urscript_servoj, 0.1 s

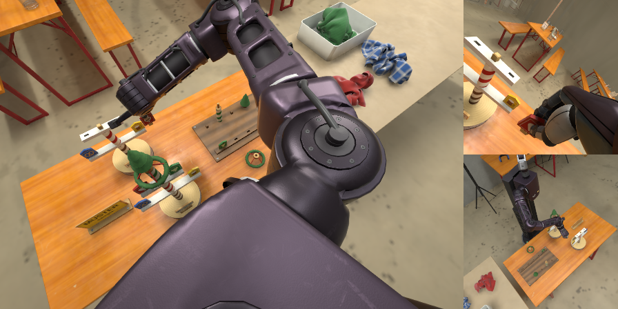R joints 85 41 -113 105 38 -68 99, 537 -154 273, 1 -2 -100, 96 -26 2, 1, tips 13 31 104, 21 44 105, 4 45 105, -9 35 47, -18 35 43. Torso joints 780. Base. Head -50 65. Camera 90 -49 779, 27 -32 -91, -77 -64 0
servoj([1.4878, 0.7089, -1.9654, 1.8318, 0.6584, -1.1855, 1.7270])
rq_move(252)
set_thumb([0.013, 0.031, 0.104])
set_index([0.021, 0.044, 0.105])
set_middle([0.004, 0.045, 0.105])
set_ring([-0.009, 0.035, 0.047])
set_little([-0.018, 0.035, 0.043])
set_torso([0.780])
set_base([0.000, 0.000, 0.0000])
set_head([-0.8722, 1.1360])

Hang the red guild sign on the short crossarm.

servoj([1.5226, 0.5566, -1.9205, 1.6975, 0.7636, -1.2139, 1.6872])
rq_move(255)
set_thumb([0.015, 0.045, 0.099])
set_index([0.018, 0.036, 0.103])
set_middle([0.004, 0.038, 0.102])
set_little([-0.018, 0.035, 0.042])
set_base([0.000, 0.000, -0.0005])
set_head([-0.8709, 1.1352])
